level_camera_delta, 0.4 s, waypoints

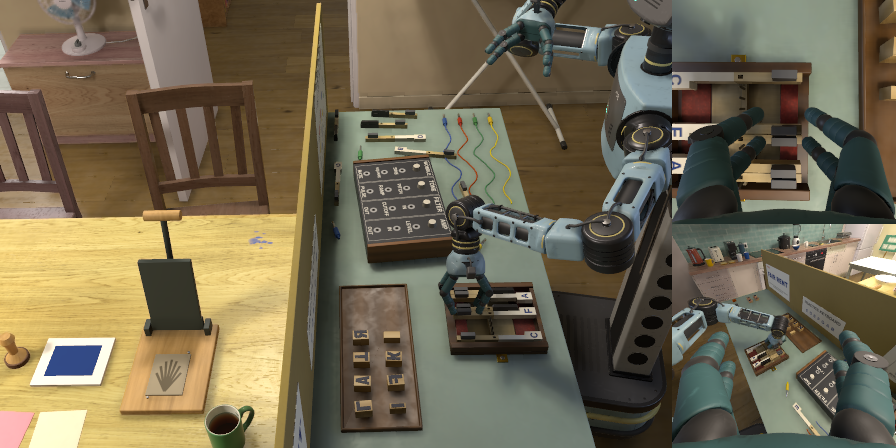R 373 781 1386, -48 39 -79, -84 4 54, 112, tips 19 -66 131, 19 66 131, -19 66 131, -19 -66 131. L 240 1199 1037, 1 92 -40, -100 2 2, 41, tips 19 29 130, 19 -29 131, -19 -29 131, -19 29 131. Base. Camera 1264, -3 67 74, 100 4 0

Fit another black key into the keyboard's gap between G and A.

R500500500500500500500 L500433531500500500501t500500500i500499500m500499500r500500500
